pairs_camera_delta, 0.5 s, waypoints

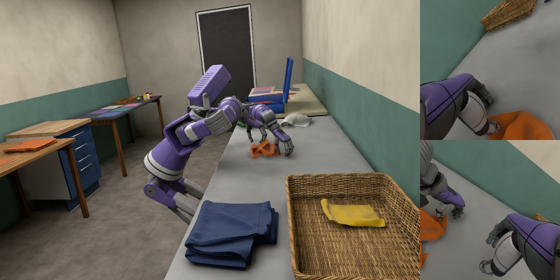R 243 0 1546, 12 95 29, 94 -1 -35, 35, tips 15 22 124, 21 72 125, 4 72 125, -13 73 121. L 410 74 1682, 11 95 28, -61 -15 77, 36, tips 14 -21 125, 21 -72 125, 4 -73 125, -13 -73 122. Base. Camera 608, -12 -95 -28

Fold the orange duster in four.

R: position x=+0 y=+0 z=+0 grip=-1 thumb thumb_x=+0 thumb_y=+0 thumb_z=+0 index index_x=+0 index_y=-1 index_z=+0 ring ring_x=+0 ring_y=+0 ring_z=+0 | L: position x=-1 y=+3 z=+4 rotation rx=+0.2 ry=+0.0 rz=+0.1 grip=-27 thumb thumb_x=+2 thumb_y=-22 thumb_z=-6 index index_x=-1 index_y=+11 index_z=-3 middle middle_x=+0 middle_y=+7 middle_z=-2 ring ring_x=+0 ring_y=+6 ring_z=+0
